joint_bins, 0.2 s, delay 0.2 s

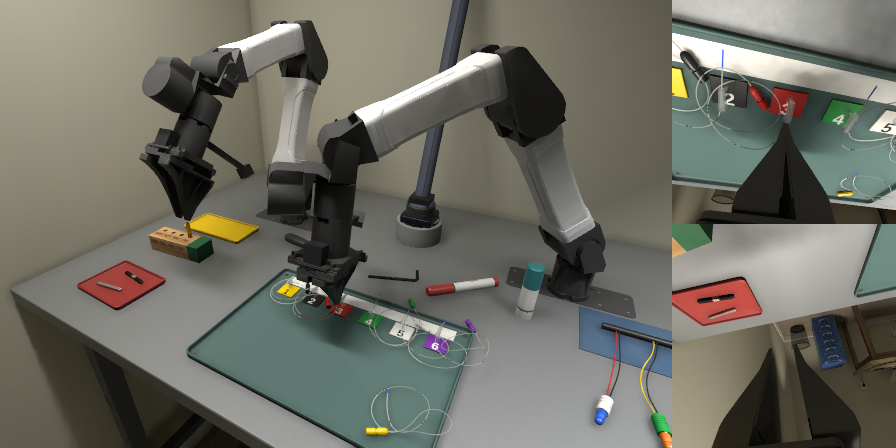R joints -2 -20 122 39 89 0, 360 -309 139, 62 -1 -78, 3 100 1, 19. L joints 52 33 80 59 101 51, 318 -29 33, 23 2 -97, -1 100 1, 0. Camera 751 217 422, -77 -44 -46, -49 87 -1

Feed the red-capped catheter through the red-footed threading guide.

128 128 128 128 128 128 64 128 128 129 128 128 128 75
